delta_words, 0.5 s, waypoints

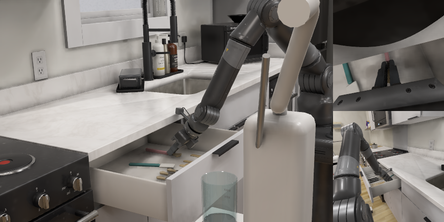R -3 555 1592, -58 73 37, 54 0 84, 8. Camera 574, -1 24 97, 100 4 0

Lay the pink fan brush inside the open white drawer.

R left 2 down 5 away 1 tipaway 0 open 17
